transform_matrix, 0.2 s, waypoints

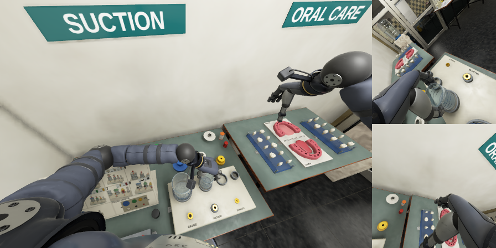R 563 -258 1228, 0 1 -100, 100 1 0, 96, tips 15 -12 123, 21 106 124, 4 106 125, -13 107 122, -28 104 102. L 363 -44 939, 0 0 -100, -19 98 0, 53, tips 16 -12 125, 24 -80 125, 6 -80 125, -10 -43 56, -22 -42 50. Base. Camera 129 15 1539, 67 13 -73, 19 -98 0
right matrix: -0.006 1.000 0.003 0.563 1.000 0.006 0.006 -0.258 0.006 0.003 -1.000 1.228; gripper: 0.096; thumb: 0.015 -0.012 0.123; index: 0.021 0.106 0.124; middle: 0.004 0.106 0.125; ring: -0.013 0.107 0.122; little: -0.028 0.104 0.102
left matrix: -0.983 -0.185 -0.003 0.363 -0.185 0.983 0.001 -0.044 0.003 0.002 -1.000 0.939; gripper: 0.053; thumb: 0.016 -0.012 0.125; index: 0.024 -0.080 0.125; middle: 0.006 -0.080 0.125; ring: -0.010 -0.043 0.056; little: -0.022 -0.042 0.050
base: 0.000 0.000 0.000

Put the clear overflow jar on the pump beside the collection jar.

right matrix: -0.006 1.000 0.003 0.564 1.000 0.006 0.006 -0.258 0.006 0.003 -1.000 1.228
left matrix: -0.983 -0.185 -0.002 0.363 -0.185 0.983 0.001 -0.044 0.002 0.001 -1.000 0.934; gripper: 0.039; thumb: 0.017 -0.030 0.122; index: 0.023 -0.071 0.124; middle: 0.006 -0.070 0.123; ring: -0.010 -0.044 0.055; little: -0.021 -0.041 0.051
